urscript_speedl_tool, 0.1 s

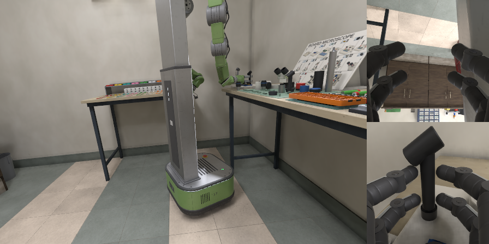R 534 59 1433, 90 2 44, 44 1 -90, 19, tips 18 -18 145, 18 17 145, -18 17 145, -18 -17 145. L -39 213 1376, -64 74 -20, 31 0 -95, 50, tips 18 33 147, 18 -33 147, -18 -33 147, -18 33 147. Base. Camera 943, -2 26 97, 100 8 0

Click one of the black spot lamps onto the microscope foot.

speedl(in_tool([0.000, 0.000, 0.000, 0.00, 0.00, 0.00]), a=5) # right
rq_move(192) # right
set_thumb([0.000, 0.000, 0.000]) # right
set_index([0.000, 0.000, 0.000]) # right
set_middle([0.000, 0.000, 0.000]) # right
set_ring([0.000, 0.000, 0.000]) # right
speedl(in_tool([0.000, 0.000, 0.000, 0.00, 0.00, 0.00]), a=5) # left
rq_move(153) # left
set_thumb([0.000, 0.000, 0.000]) # left
set_index([0.000, 0.000, 0.000]) # left
set_middle([0.000, 0.000, 0.000]) # left
set_ring([0.000, 0.000, 0.000]) # left
set_base([0.000, 0.000, 0.00])
